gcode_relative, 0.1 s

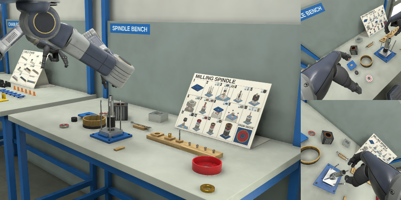R 526 -3 1094, 0 0 -100, 100 -1 0, 35, tips 15 22 124, 24 71 126, 6 71 125, -10 40 66, -21 39 60. L 461 351 1154, -8 -33 -94, -97 25 0, 96, tips 15 12 123, 24 -105 124, 6 -106 125, -10 -40 69, -21 -39 62. Base. Camera -476 -1217 1382, 70 68 -22, 70 -72 1

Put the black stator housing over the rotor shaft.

T2 M100 (ring) 0.2 0.1 -1.1
T2 M100 (little) 0.1 0.1 -2.2
M100 (base) 0.4 -0.1 0.2
